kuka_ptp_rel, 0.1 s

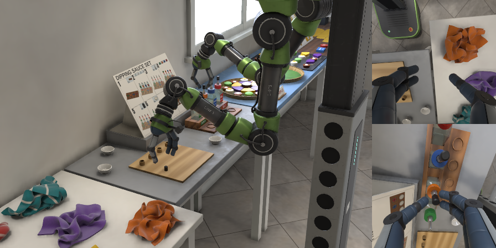R joints 16 23 91 17 -83 153, 624 -342 184, -8 0 -100, -97 -24 8, 20, tips 0 -19 145, 12 18 146, -12 18 146. L joints 20 -4 129 -35 -100 -134, 388 399 198, 0 0 -100, 17 99 0, 59, tips 0 38 145, 12 -38 146, -12 -38 146. Torso joints 693. Base. Camera -435 1652 968, 46 -79 -40, -87 -50 -1

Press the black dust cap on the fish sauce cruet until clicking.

R: PTP_REL {A1 0.24, A2 -0.33, A3 1.91, A4 0.18, A5 -1.07, A6 0.16}
R: GRIP(20.2)
R: SET_index({index_x 0.0, index_y 1.1, index_z 0.0})
L: GRIP(59.3)
